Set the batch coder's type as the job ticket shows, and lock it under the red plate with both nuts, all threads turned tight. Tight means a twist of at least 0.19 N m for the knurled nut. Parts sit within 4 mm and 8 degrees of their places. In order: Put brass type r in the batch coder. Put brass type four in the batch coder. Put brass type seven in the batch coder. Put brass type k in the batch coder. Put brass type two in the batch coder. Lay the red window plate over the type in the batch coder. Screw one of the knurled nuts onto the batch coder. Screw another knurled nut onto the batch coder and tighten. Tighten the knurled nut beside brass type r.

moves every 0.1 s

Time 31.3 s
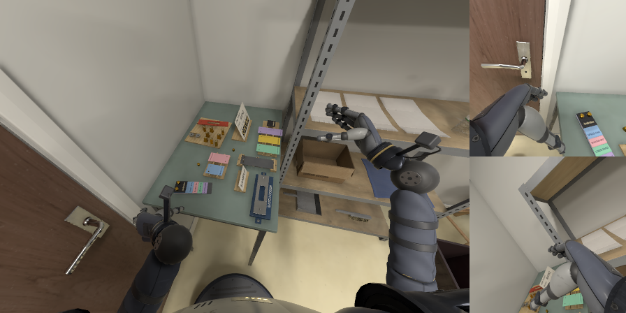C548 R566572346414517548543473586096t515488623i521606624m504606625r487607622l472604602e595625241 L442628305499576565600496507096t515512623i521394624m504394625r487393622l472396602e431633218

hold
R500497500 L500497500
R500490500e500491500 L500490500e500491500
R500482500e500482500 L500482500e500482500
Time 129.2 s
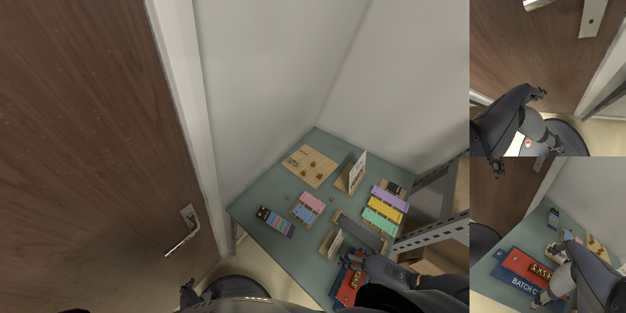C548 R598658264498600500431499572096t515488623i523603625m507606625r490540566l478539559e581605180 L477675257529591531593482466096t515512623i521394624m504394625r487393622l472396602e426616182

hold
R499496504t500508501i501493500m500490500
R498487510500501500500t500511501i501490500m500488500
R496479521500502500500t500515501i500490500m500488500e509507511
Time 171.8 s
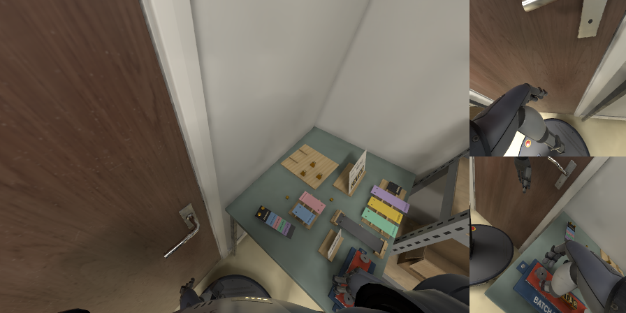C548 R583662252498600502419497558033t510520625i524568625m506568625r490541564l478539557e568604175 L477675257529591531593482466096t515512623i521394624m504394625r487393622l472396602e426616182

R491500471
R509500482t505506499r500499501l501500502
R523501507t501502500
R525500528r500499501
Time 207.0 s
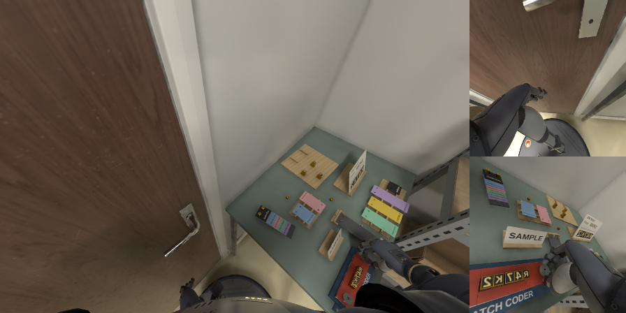C548 R613663278500600504488496599014t509533623i524563625m506560624r490543556l478541551e580610184 L477675257529591531593482466096t515512623i521394624m504394625r487393622l472396602e426616182

hold
hold
R495499499i498484494m499497499
hold
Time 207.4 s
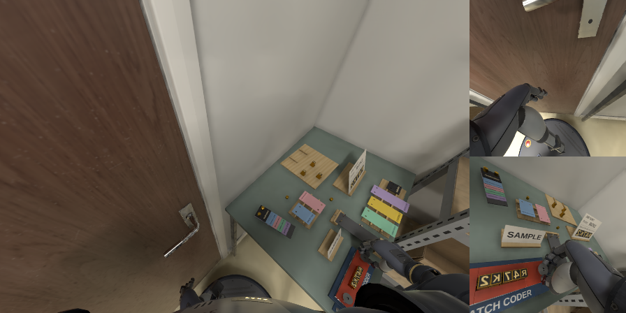C548 R614663278500600504489496599012t512533623i523564625m506556623r490543556l478541551e580610184 L476675257529591531593482466096t515512623i521394624m504394625r487393622l472396602e425616182

Rt511520493i499486495m500498499
R494500499t506508498i499494498m501499499
R493499499499500501500t500499500i500501500m501501500
Rt501498500i499502500m500502500
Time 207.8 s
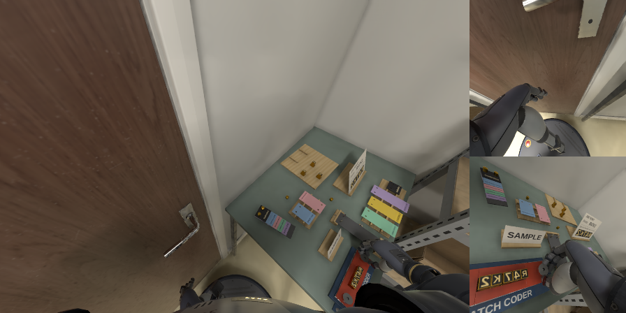C548 R613663278500600504489496599014t510532623i523565625m506557623r490543556l478541551e579610184 L476675257529591531593482466096t515512623i521394624m504394625r487393622l472396602e425616182

Rt501497500i500503500m500503500
Rt502497500i500504500m500504500
Rt504490500i500510500m500514501r500500503l500500502
Rt506487500i501508500m500518501r500499504l500499503
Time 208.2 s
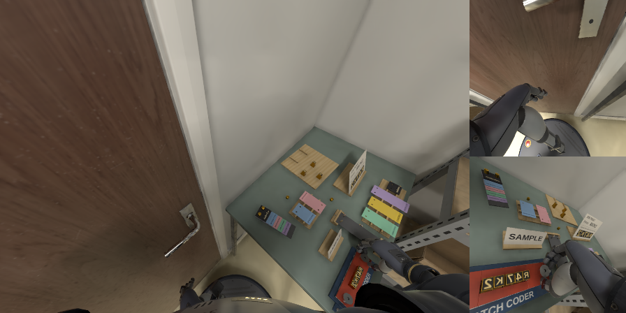C548 R613663278499600504489496599030t512524624i523572625m506566624r490543557l478541552e580610184 L477675257529591531593482466096t515512623i521394624m504394625r487393622l472396602e426616182

R498501499t505488501m501518502r500498507l501498506
Rt502495501m500507501r500499504
Rt500500501m500500501r500500504l500500503
Rm500497500r500500502l500500502
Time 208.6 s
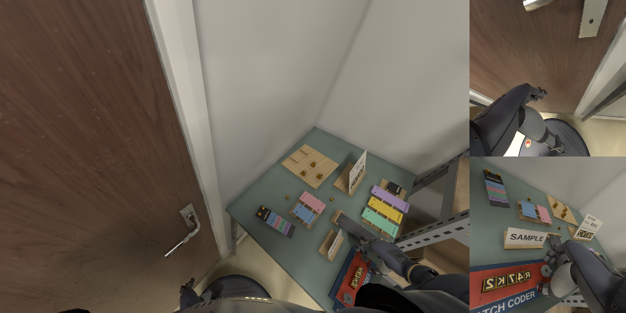C548 R612663278499600503489497599044t515517625i524575625m506577625r490541563l478540557e580610184 L477675257529591531593482466096t515512623i521394624m504394625r487393622l472396602e426616182

R500498500r500500502l500500502
R500489500501500500500m500499500r500500502l501499502
R500478500502501500500t500501500r500500502
R500471498510502501500r500499501
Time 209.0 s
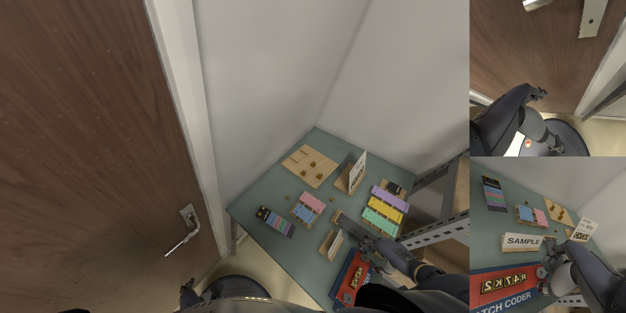C548 R612656278499600507490493599043t515518625i524575625m506576625r490541565l479539559e580608183 L477675257529591531593482466096t515512623i521394624m504394625r487393622l472396602e426616182

R499469497520504502500r500499501
R499468495525506502500
R500468495526507501500
R500470496525507500500e461501495
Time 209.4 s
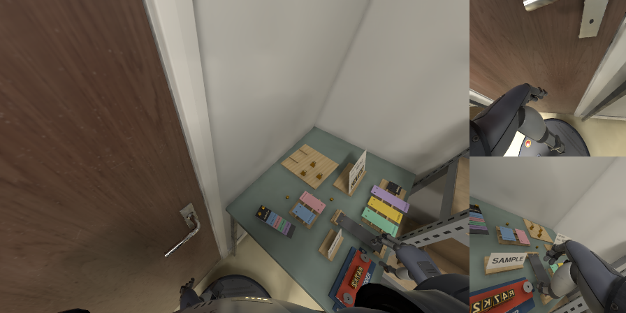C548 R612642277500591542499458591042t515518625i524575625m506576625r490540566l479539559e566606177 L477675257529591531593482466096t515512623i521394624m504394625r487393622l472396602e426616182

R500474498523506500500e470498496
R501480498519505500500e480496496
R501485498514504500500e486497498
R500492499508502500500e492499499
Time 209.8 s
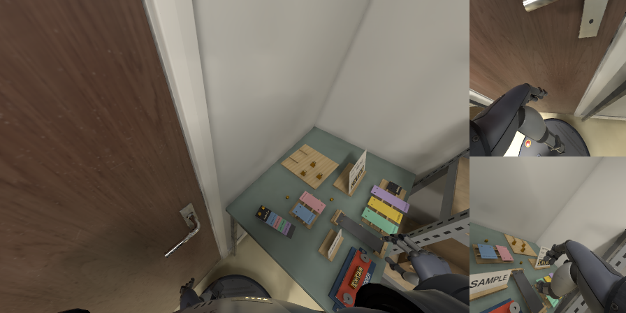C548 R613633277503578563504437577042t515518625i524576625m506576625r490540566l479539559e556605175 L477675257529591531593482466096t515512623i521394624m504394625r487393622l472396602e426616182

hold
hold
R500500500
hold
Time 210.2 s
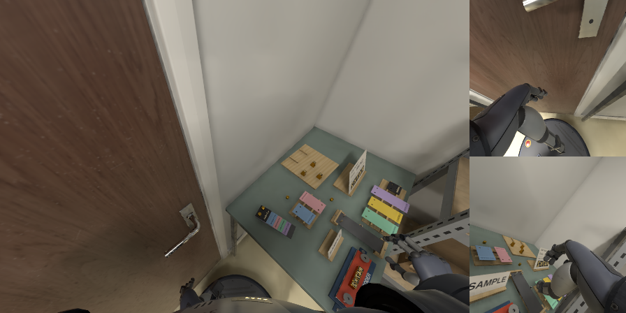C548 R613633277503577564504436577042t515518625i524575625m506576625r490540566l479539559e555605175 L477675257529591531593482466096t515512623i521394624m504394625r487393622l472396602e426616182

hold
hold
hold
hold
